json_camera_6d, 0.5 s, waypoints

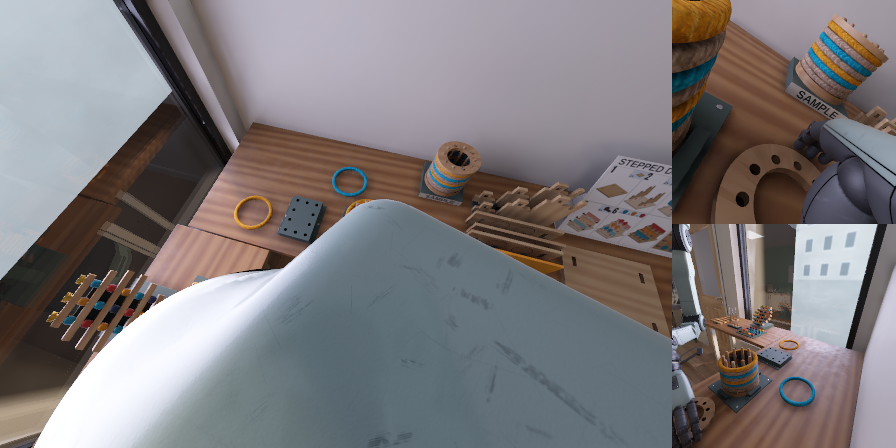R 294 93 895, 1 42 91, 51 -78 36, 115, tips 20 -36 134, 27 147 134, 5 148 135, -16 149 129. Base. Head -57 64. Camera 1672, 0 -44 -90
{"arm": {"position": [0.294, 0.093, 0.895], "rotation": [-0.860, -0.460, 0.222, 0.511, -0.781, 0.360], "gripper": 0.115, "thumb": [0.020, -0.036, 0.134], "index": [0.027, 0.147, 0.134], "middle": [0.005, 0.148, 0.135], "ring": [-0.016, 0.149, 0.129]}, "base": [0.000, 0.000, 0.000], "head": [-0.999, 1.119]}

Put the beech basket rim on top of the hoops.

{"arm": {"position": [0.294, 0.093, 0.895], "rotation": [-0.860, -0.460, 0.222, 0.511, -0.781, 0.360], "gripper": 0.115, "thumb": [0.020, -0.031, 0.136], "index": [0.027, 0.138, 0.140], "middle": [0.005, 0.141, 0.138], "ring": [-0.016, 0.137, 0.139]}, "base": [0.000, 0.000, -0.001], "head": [-0.999, 1.119]}
